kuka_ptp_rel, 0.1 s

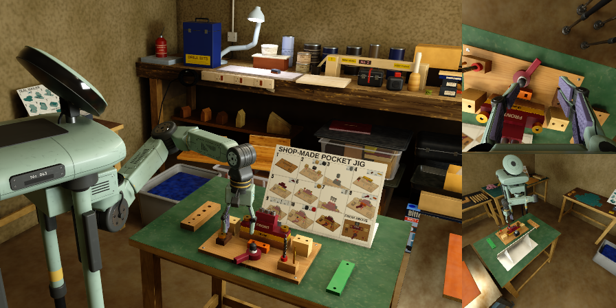R joints -23 111 76 114 65 93 53, 551 -259 964, 0 0 -100, -54 84 0, 70. Torso joints 618. Base. Camera -328 -1102 1691, 66 66 -36, 72 -70 2

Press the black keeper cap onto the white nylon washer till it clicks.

END
